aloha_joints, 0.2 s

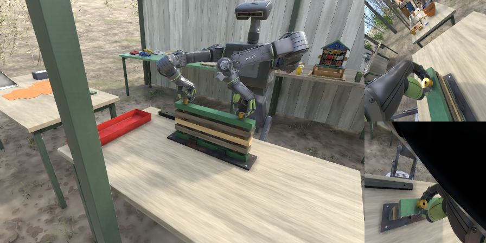R joints 89 20 -80 51 119 -112 -107, 510 -141 1018, -2 0 -100, -83 55 2, 19, tips 14 30 124, 24 64 125, 7 63 125, -10 43 56, -22 42 51. L joints 113 14 -120 81 101 -105 154, 508 158 1021, 1 0 -100, 12 -99 0, 19, tips 15 -30 124, 24 -64 125, 5 -65 125, -10 -43 56, -22 -42 51. Torso joints 427. Base. Camera 1325 435 1399, -72 -53 -45, -59 81 0
[1.974, 0.244, -2.087, 1.407, 1.760, -1.838, 2.688, 0.20, 0.015, -0.030, 0.124, 0.024, -0.064, 0.125, 0.005, -0.065, 0.125, -0.010, -0.043, 0.056, -0.022, -0.042, 0.051, 1.545, 0.357, -1.390, 0.884, 2.069, -1.957, -1.874, 0.20, 0.014, 0.030, 0.124, 0.024, 0.064, 0.125, 0.007, 0.063, 0.125, -0.010, 0.043, 0.056, -0.022, 0.042, 0.051, 0.427, 0.000, 0.000, 0.000]

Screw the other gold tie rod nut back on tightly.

[1.972, 0.248, -2.088, 1.423, 1.760, -1.835, 2.701, 0.05, 0.016, -0.049, 0.118, 0.023, -0.056, 0.123, 0.005, -0.055, 0.121, -0.011, -0.043, 0.056, -0.022, -0.042, 0.051, 1.546, 0.357, -1.390, 0.884, 2.068, -1.959, -1.874, 0.04, 0.018, 0.046, 0.119, 0.022, 0.054, 0.122, 0.006, 0.054, 0.121, -0.010, 0.042, 0.056, -0.022, 0.042, 0.051, 0.427, 0.000, 0.000, 0.000]
